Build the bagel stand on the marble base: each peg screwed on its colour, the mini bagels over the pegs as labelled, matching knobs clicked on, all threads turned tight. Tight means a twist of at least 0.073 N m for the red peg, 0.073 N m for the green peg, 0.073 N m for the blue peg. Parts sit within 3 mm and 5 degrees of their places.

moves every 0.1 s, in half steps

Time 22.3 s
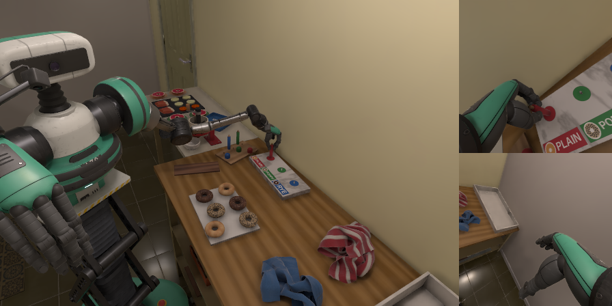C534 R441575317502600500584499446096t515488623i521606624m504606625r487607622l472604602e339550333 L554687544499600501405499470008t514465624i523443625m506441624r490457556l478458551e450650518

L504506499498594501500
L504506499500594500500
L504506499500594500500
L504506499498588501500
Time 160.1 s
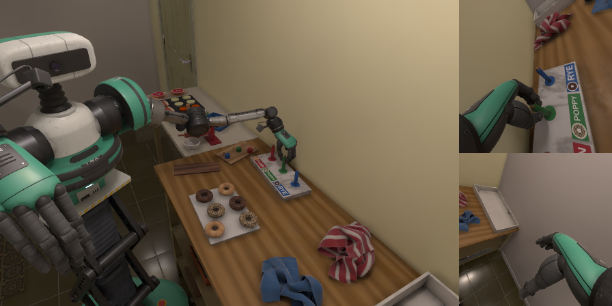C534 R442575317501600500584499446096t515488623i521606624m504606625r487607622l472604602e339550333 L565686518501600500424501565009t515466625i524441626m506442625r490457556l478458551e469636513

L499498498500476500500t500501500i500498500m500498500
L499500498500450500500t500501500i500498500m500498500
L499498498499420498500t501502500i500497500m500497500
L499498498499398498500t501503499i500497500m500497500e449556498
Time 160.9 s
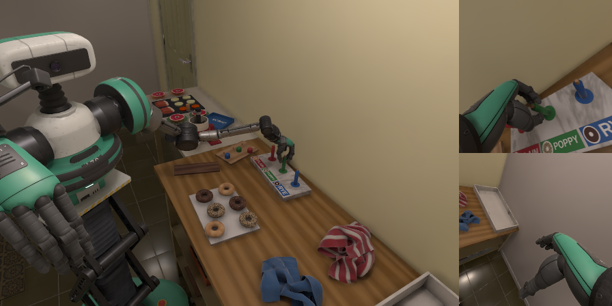C534 R442575317501600500584499446096t515488623i521606624m504606625r487607622l472604602e339550333 L565687518500600500415500447018t516470624i524436625m506437625r490459559l478460553e458651509

L502498499501384497500r500501503l500501503
L502498499500388500500r500500502l500501505
L500498500500396500500t499500500r500500502l501501504
L500498500501408502500r500500502l501500504
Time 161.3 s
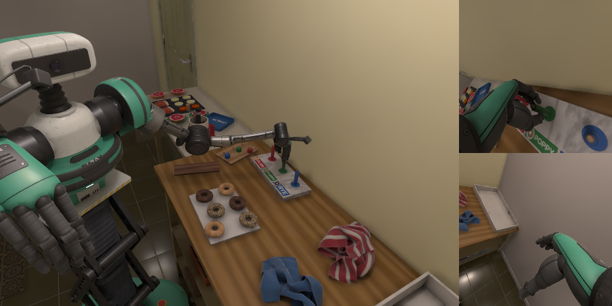C534 R442575317501600500584499446096t515488623i521606624m504606625r487607622l472604602e339550333 L565687518501600500477500403019t515470624i524436625m506436625r490459563l478461558e471646494

L497500499501440502500r500500502
L497498499r500500502
Lr500500502
hold
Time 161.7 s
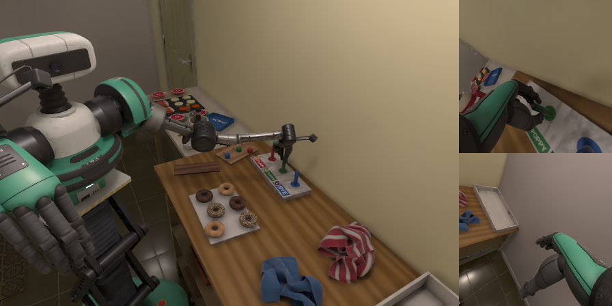C534 R442575317501600500584499446096t515488623i521606624m504606625r487607622l472604602e339550333 L565687518500600500495500400019t515470624i524436625m506436625r490459565l479461560e478639489

Lr500501501
Lr500501501
Lt500495500i500505500m500505500
hold
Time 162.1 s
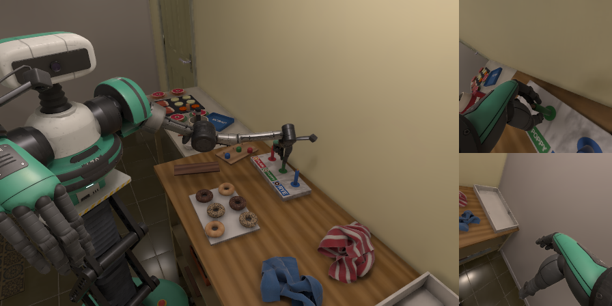C534 R442575317501600500584499446096t515488623i521606624m504606625r487607622l472604602e339550333 L565687518500600500495500400014t515468625i524438626m506439626r490460566l479461560e478639489

L500500500500502500500t500495500i499506500m500505500
Lt500498499i499502499m500500499
L500500500500514500500t501493497i499504498m500502498r500500498l500500498
L500498500500538500500t502487495i499506497m500505497r500500497
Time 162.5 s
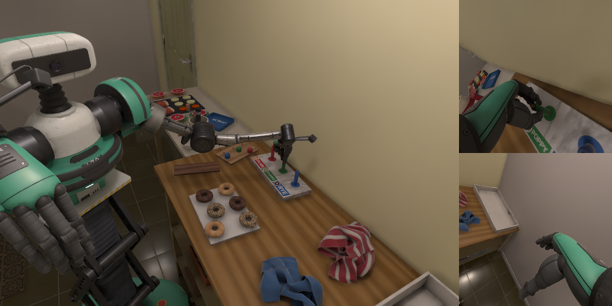C534 R442575317501600500584499446096t515488623i521606624m504606625r487607622l472604602e339550333 L565687518500600500487500401009t515465624i524440625m506441624r490460565l479461559e477640489

L500498500501566502500t502484494i498508497m500507497l501500497
L500498500501590502500i498508497r500500497
L500496500500604500500t501490497i499506498m500504498r500500497l501499497
L500496500500608500500t501489496i499507498m500505498
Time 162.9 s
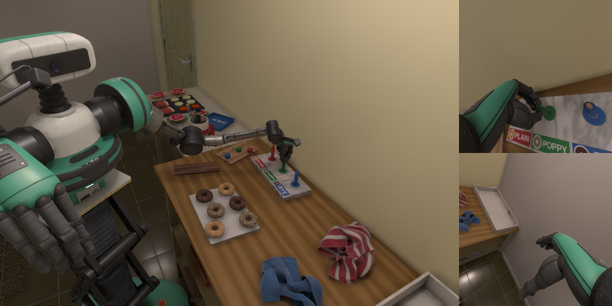C534 R442575317501600500584499446096t515488623i521606624m504606625r487607622l472604602e339551333 L565687518500600500429500429008t515464623i524440625m506442624r490460561l479460556e464651501

L502496499500608500500t501487496i499508498m500506498r500500497l500500498
L502496499500608500500t501485494i498508497m500507497r500500497l500500498
L502498499500608500500t501483494i498508497l500500498
L502498499499608503500t502482494i498509497m500507497r500499498l500499498e513464532
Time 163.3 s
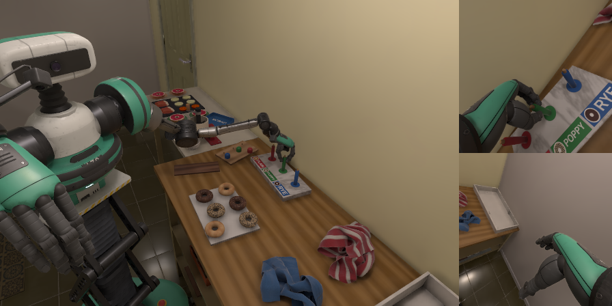C534 R442575318501600500584499446096t515488623i521606624m504606625r487607622l472604602e339551333 L565687518500600501400500500008t515464624i523442625m506442624r491460558l479460553e457650513

L502498499499606503500l500499498
L502498499498598501500
L499498498498586501500i499508497r499499499l500499499
L499498498498556501500
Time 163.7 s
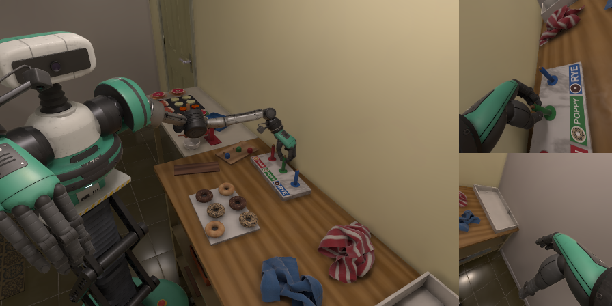C534 R442575317501600500584499446096t515488623i521606624m504606625r487607622l472604602e339550333 L565686518501600500421501562007t515464624i524442625m506443625r490459557l478459551e466639514

hold
Lt500481493r500499499
hold
Lt500486495i498506498m500505498
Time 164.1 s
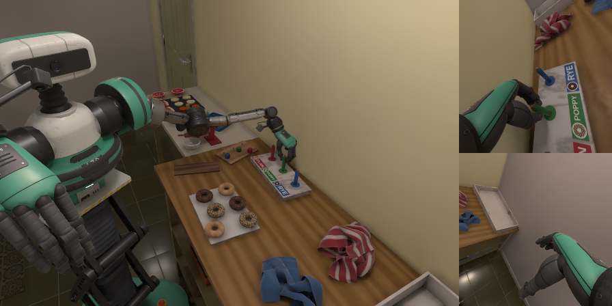C534 R442575317501600500584499446096t515488623i521606624m504606625r487607622l472604602e339550333 L565686519501600500424501565007t515464624i524442625m506443625r490458556l478458551e469636513

Lt500495498i499502499m500502499
L501498496501496502500t500501500i500499500m500499500r500501500
L501498496500482500500t500501500
L499498498500466500500t501501500i500498500m500498500
